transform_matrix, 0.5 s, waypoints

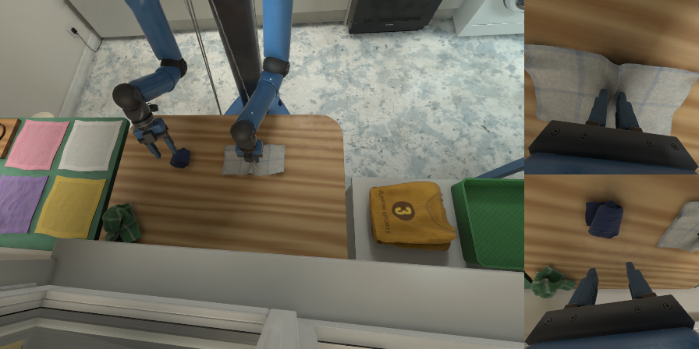R 497 -191 289, 40 14 -91, -34 94 0, 51. L 459 109 152, -1 0 -100, -2 100 0, 19. Base. Camera 812 276 1028, -31 -14 -94, -8 99 -12
right matrix: -0.852 -0.343 0.396 0.497 -0.311 0.939 0.144 -0.191 -0.422 -0.001 -0.907 0.289; gripper: 0.051
left matrix: -1.000 -0.019 -0.005 0.459 -0.019 1.000 0.003 0.109 0.005 0.003 -1.000 0.152; gripper: 0.019
base: 0.000 0.000 0.000

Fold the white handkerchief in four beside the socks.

right matrix: -0.852 -0.343 0.396 0.497 -0.311 0.939 0.144 -0.191 -0.421 -0.001 -0.907 0.288
left matrix: -1.000 -0.019 -0.004 0.459 -0.019 1.000 0.002 0.109 0.004 0.002 -1.000 0.150; gripper: 0.009
